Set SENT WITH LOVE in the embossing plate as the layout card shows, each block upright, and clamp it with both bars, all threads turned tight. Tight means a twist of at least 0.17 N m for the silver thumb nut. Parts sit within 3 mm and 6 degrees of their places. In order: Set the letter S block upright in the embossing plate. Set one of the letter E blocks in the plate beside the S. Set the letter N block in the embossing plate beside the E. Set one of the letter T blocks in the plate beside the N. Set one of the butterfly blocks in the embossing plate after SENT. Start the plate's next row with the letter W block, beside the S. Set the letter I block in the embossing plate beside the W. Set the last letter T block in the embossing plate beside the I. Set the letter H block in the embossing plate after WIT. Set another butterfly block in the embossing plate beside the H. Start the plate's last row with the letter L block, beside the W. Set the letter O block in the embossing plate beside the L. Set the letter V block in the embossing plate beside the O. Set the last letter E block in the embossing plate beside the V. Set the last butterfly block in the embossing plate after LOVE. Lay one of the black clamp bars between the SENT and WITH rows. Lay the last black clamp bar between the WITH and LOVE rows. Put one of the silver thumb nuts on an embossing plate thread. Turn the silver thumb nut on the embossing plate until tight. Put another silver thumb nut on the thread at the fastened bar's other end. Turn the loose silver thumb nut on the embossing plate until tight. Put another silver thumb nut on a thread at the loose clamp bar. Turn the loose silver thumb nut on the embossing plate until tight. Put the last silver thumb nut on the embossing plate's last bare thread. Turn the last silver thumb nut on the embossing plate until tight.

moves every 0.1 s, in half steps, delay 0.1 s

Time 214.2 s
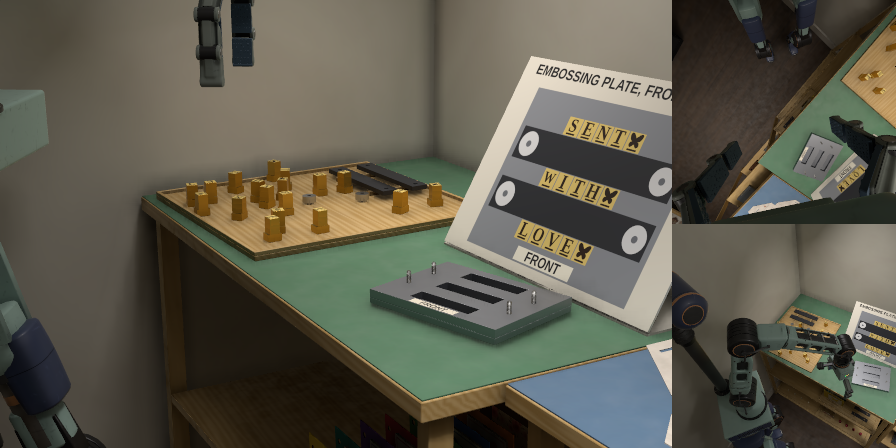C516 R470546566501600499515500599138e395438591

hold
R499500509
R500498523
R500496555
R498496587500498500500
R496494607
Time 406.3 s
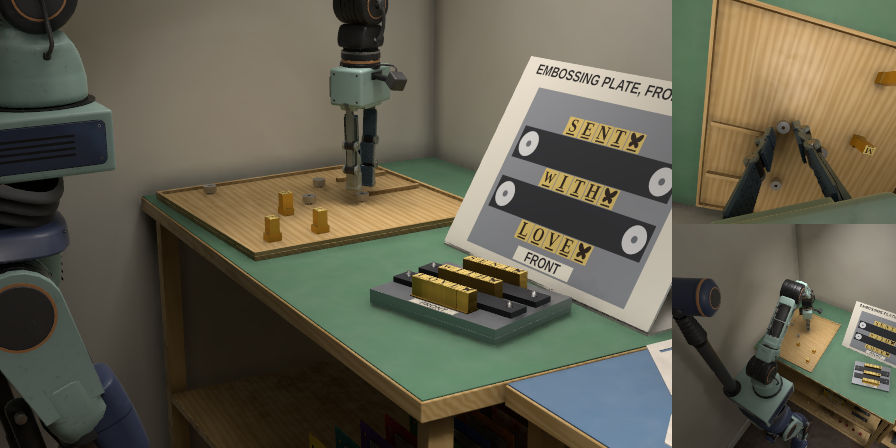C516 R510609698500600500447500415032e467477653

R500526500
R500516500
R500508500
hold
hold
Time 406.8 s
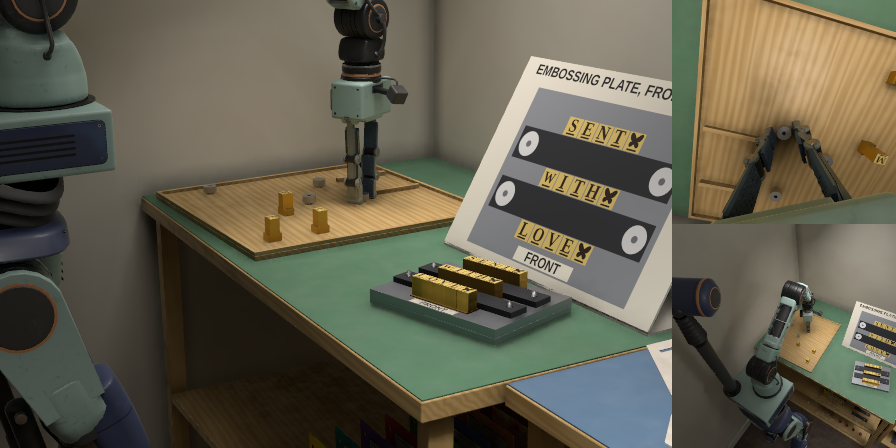C516 R511614698500600500447500415032e469480654

R500500500500500500468
hold
hold
hold
hold
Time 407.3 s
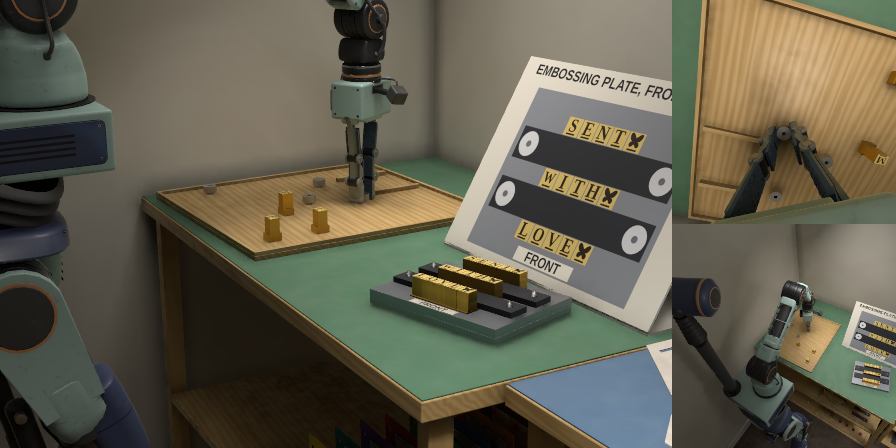C516 R511614698500600500447500415022e469480654

hold
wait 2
R500488500
R500472500
R500446500
R502432495
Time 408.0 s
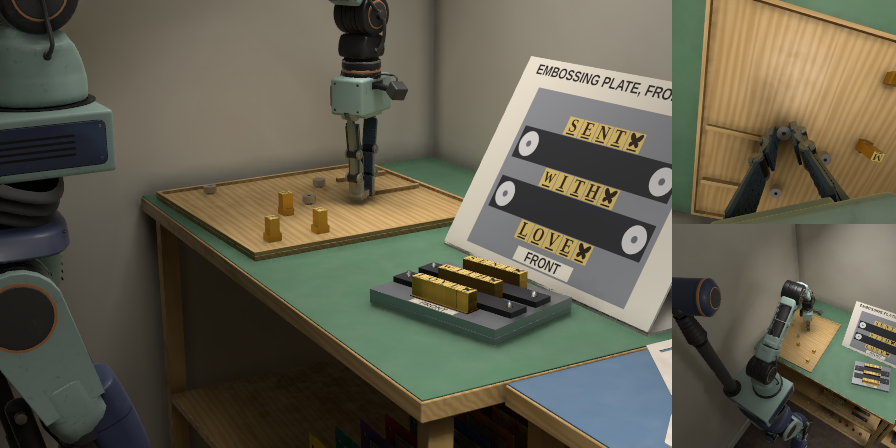C516 R511611698500600500447500415022e468479653

R508440474
R519462449499496503500
R532480419501494502500
R539494396500494500500
R540500383500494500500
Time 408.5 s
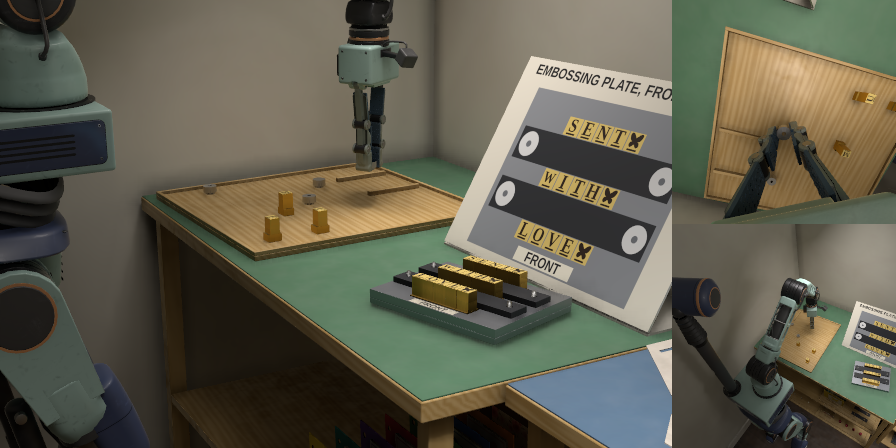C516 R515598688500600500449500414022e466470644

R542500382500494500500
R542500382498492501500
R541500385498492501500
R543500384500494500500
R544500381500494500500e511504439
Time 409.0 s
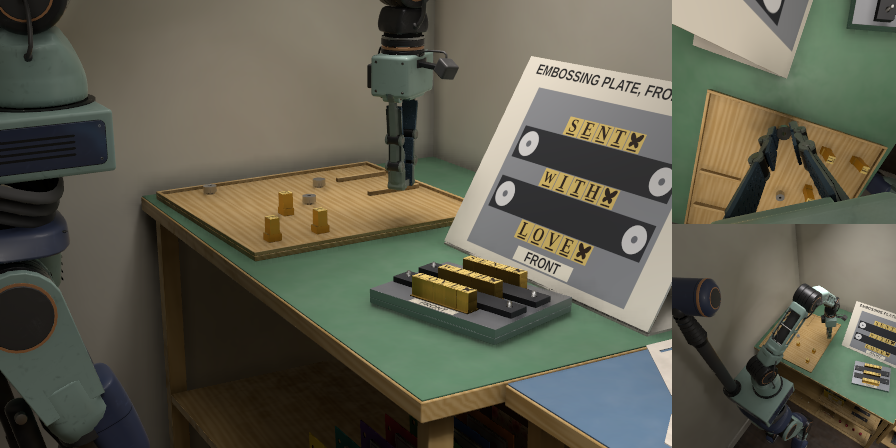C516 R526598657500600500455500411022e471468625

R542500382500494500500
R541502385499492498500
R542502382499492498500
R544500386500494500500
R543500384498494501500
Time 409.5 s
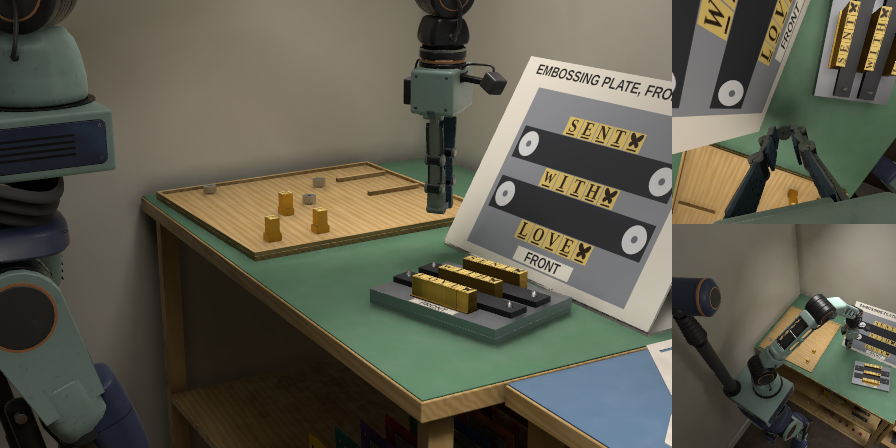C516 R538599624500600500460500408022e474471607

R542500382497494499500
R543500384499494498500
R544500386499492498500
R543500384500492500500
R542502387500494500500
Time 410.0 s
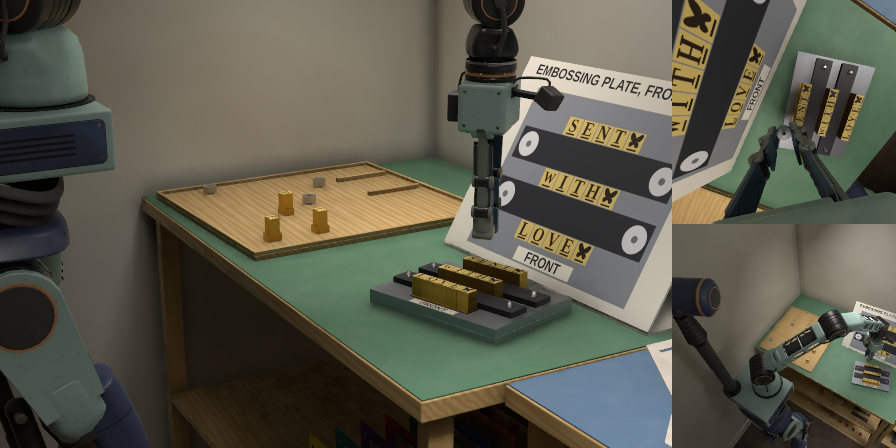C516 R550598593500600500466500406022e477480591

R538508394499494498500
R532514413499494498500
R524520441
R512524468497498499500
R505518490
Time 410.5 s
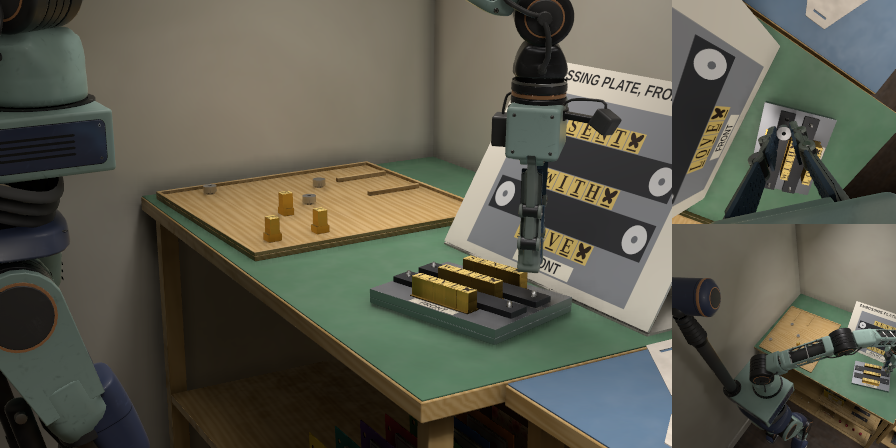C516 R559601567499600501471501404022e480495579

R501510497
hold
hold
hold
hold
hold
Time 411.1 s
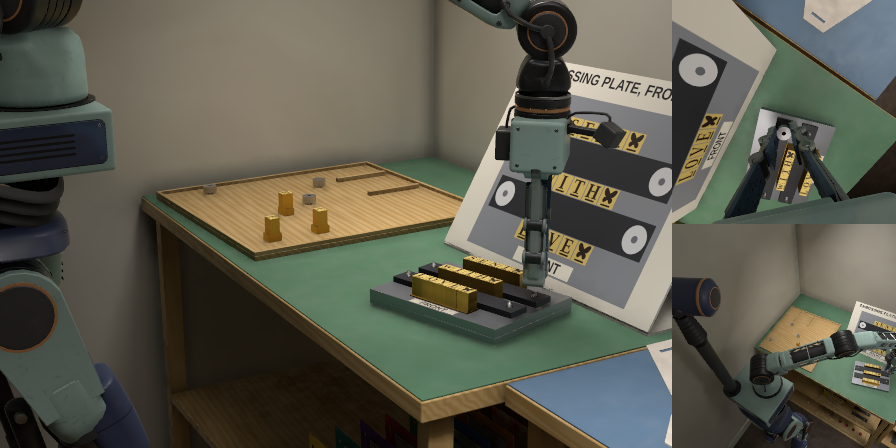C516 R560604566500600500472500404022e481497579

R500506500
R500512500
R500514500
R500514500
R498512501
R498510501
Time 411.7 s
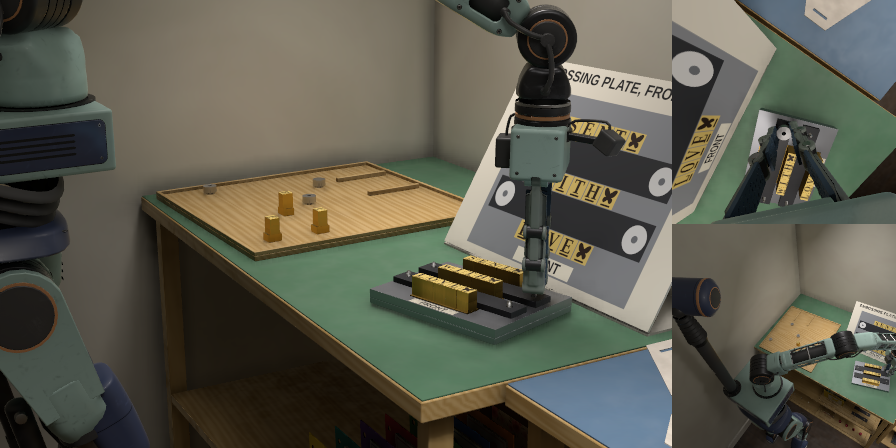C516 R560606566500600500472500404022e481499579

hold
hold
hold
R503502501500546500500
R502502499500594500500
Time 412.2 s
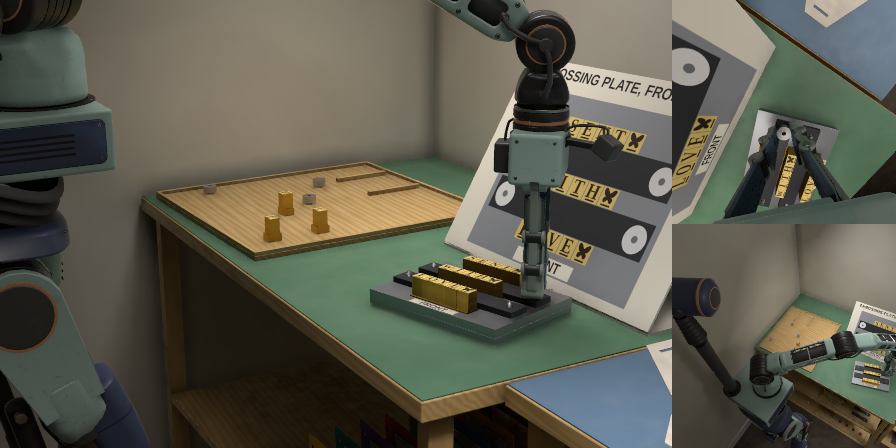C516 R559608566500600500468500405022e481499579

R500502500500612500500
R500502500500614500500
R500502500498612501500
R500502500498612501500
R500502500498610501500
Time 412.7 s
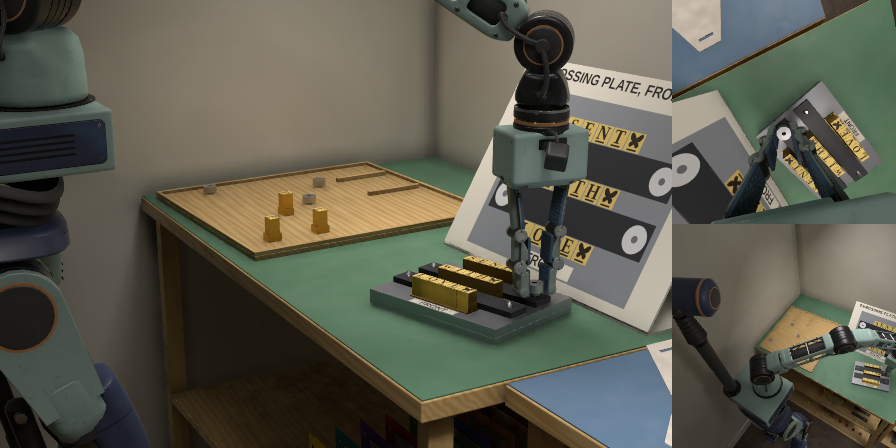C516 R560608566500600500402500479022e483498584

R500502500498614501500
R500502500498614501500
R499502498498612501500
R499502498500612500500e512506528
R499500498500612500500
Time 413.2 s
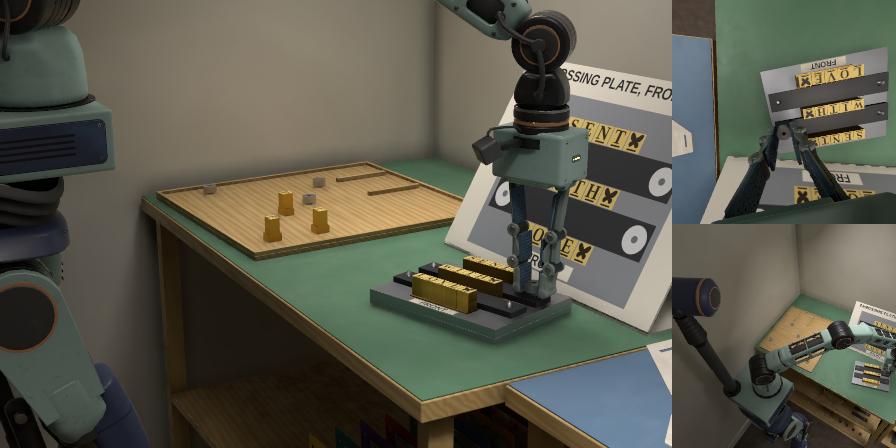C516 R560608566500600500433500574022e485498590

R500500500499612503500
R500500500499614503500
R500500500498612501500
R500500500498612501500
R500500500498612501500
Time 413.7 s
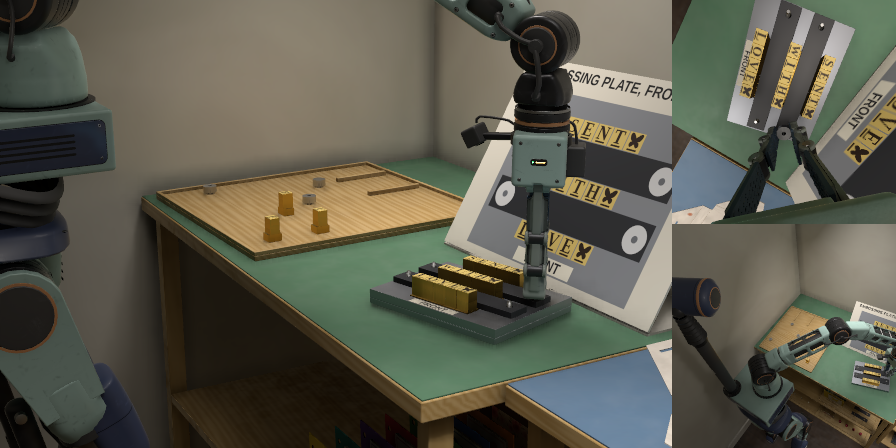C516 R560608566500600500532500595022e487499597

R500500500498610501500
R500500500498610501500
R500500500498612501500
R500498500498610501500
R502498499498612501500
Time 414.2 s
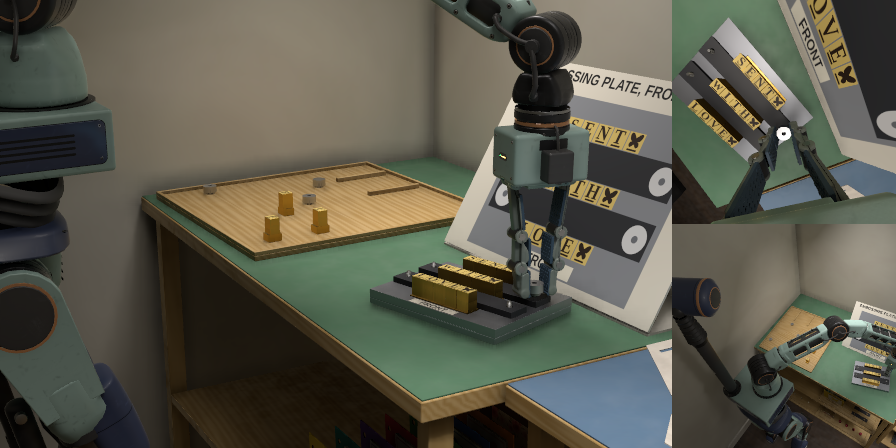C516 R559608566500600500598500520022e488501602

R502498499498612501500
R502498499498612501500
R502498499498612501500
R502496499498614501500
R504492499497612499500
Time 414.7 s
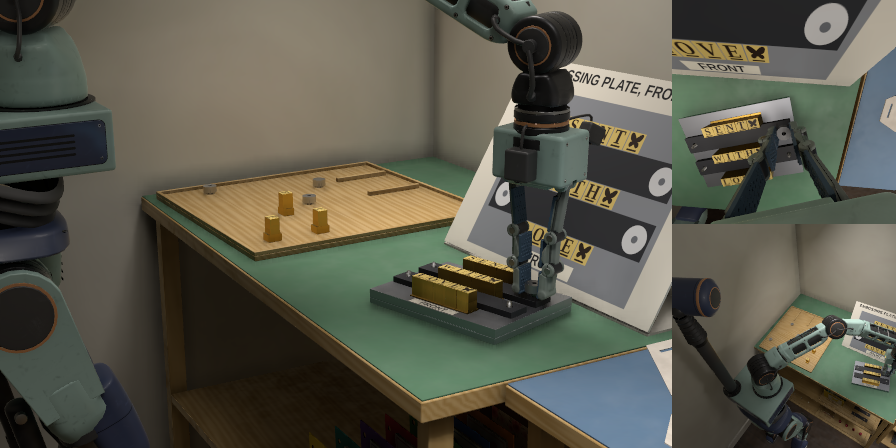C516 R559608566500600500566501425022e490504606

R504488499497612499500e505510520
R504488499497612499500e505512520
R503486497497604499500e503508516
R503486497497566499500
R503486497497522499500
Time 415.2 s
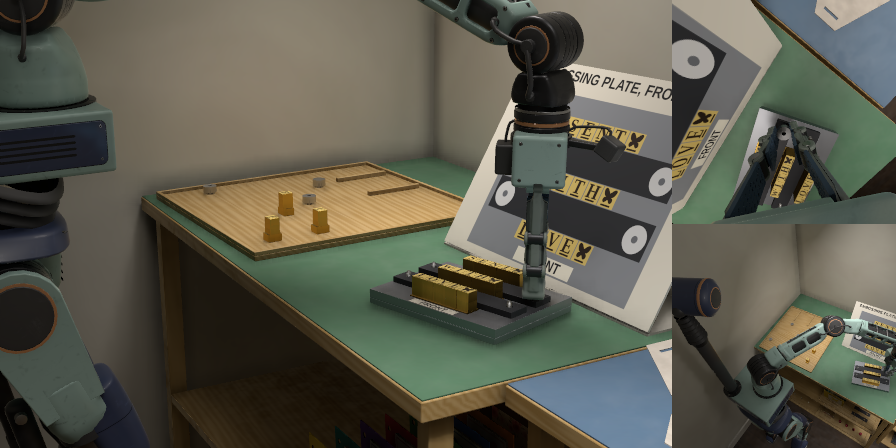C516 R559608566499600501474501403022e491508611

hold
hold
R502492499499450498510
R502496499499400498506
R501496502500382500500
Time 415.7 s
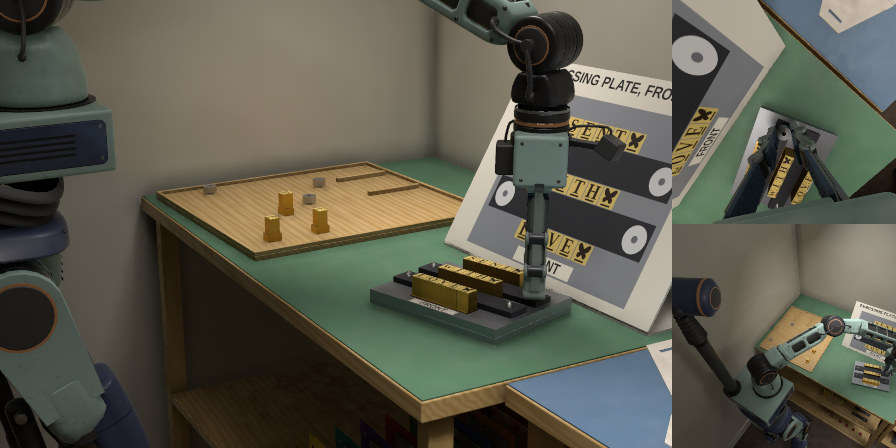C516 R559608566500600500494500400026e491507611

R498502501500382500500
R500502500502380499500
R497500499502380499500
R500500500500382500500
R500500500500382500500e498494488
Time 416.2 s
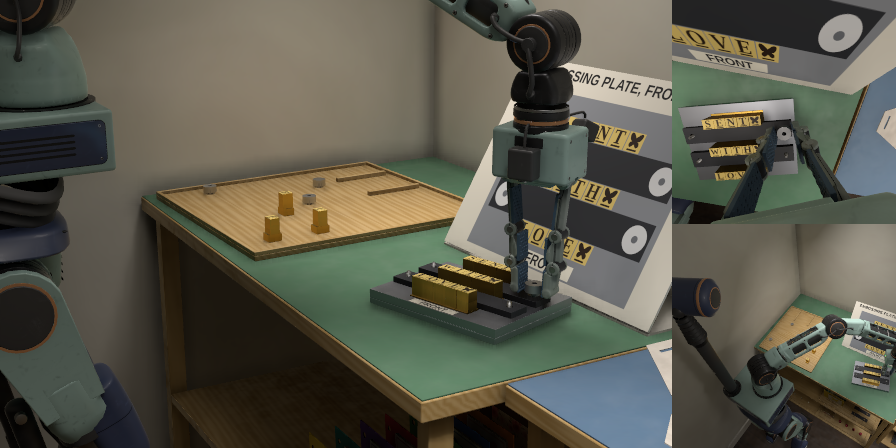C516 R559608566500600500587500451028e489503606

R501500502500380500500
R498500501501382502500
R499500498501380502500
R500500500502380499500
R500500500502380499500
